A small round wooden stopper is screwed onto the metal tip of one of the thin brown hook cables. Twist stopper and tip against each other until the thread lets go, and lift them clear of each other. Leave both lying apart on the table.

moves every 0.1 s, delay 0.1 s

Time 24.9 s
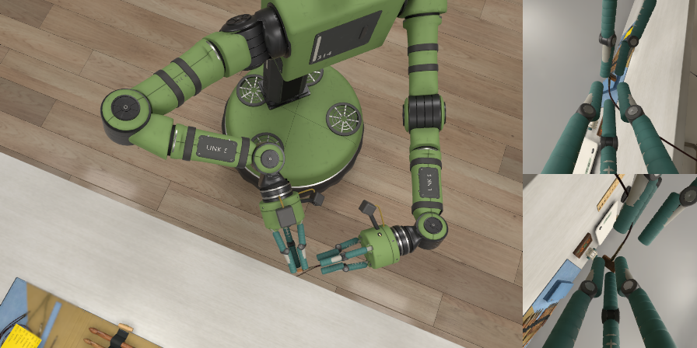C576 R519738261528536411587451508014e436703327 L532739261404503472478551583020e594745346

L489501497
hold
hold
hold
L500500500
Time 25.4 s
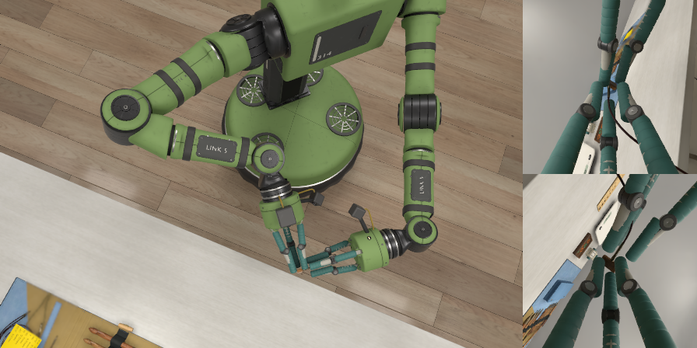C576 R519738261528536411587451508014e436703327 L528739260404503472478551583020e590742345

hold
L500500499500500500480
L499500499
L498499499
hold
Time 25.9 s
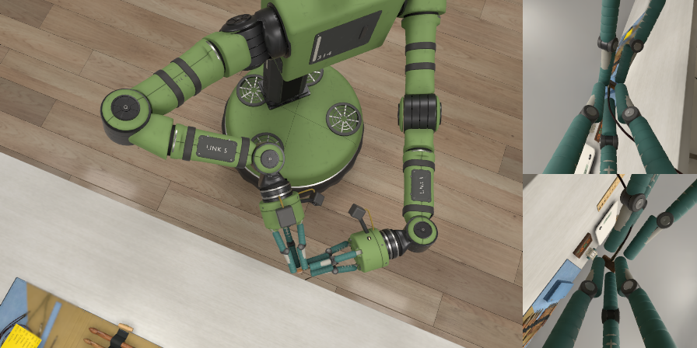C576 R519738261528536411587451508014e436703327 L527739260404503472478551583005e590741345

L499500500
hold
hold
hold
hold
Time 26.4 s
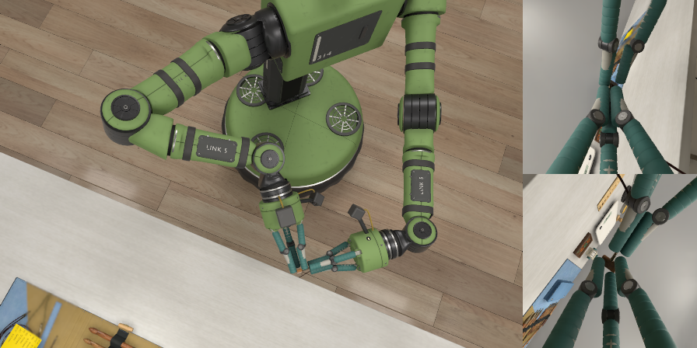C576 R518738261528536411587451507014e436703327 L527739260404503472478551583002e590741345

hold
hold
hold
hold
hold
